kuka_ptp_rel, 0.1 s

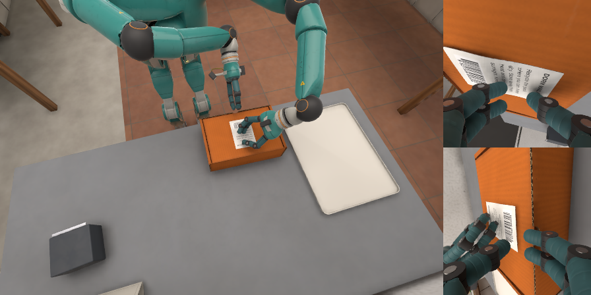R joints 121 -1 -93 88 -133 98 123, 454 190 116, 81 -6 -59, -58 4 -81, 15, tips 0 -16 145, 12 15 147, -12 15 147. L joints 106 59 -101 61 -27 74 7, 579 180 106, -20 -63 -75, 98 -7 -20, 21, tips 0 19 146, 12 -19 146, -12 -19 147. Torso joints 422. Base. Camera 873 24 753, -39 10 -92, 27 96 -1

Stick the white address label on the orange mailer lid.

R: GRIP(14.5)
L: GRIP(29.0)
